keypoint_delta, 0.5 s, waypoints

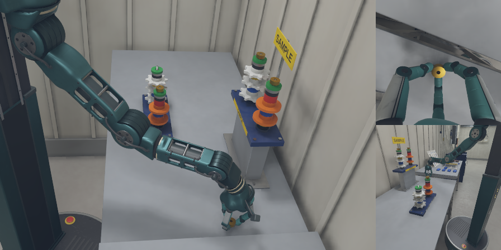R 219 965 756, 0 100 0, -100 0 4, 25, tips 0 -21 152, 18 11 153, -17 10 152. Base. Camera 995, 5 62 78, 100 -9 0

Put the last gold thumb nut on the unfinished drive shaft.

R467441584484500509516500492t500507498i491494496m507496497 B500500500
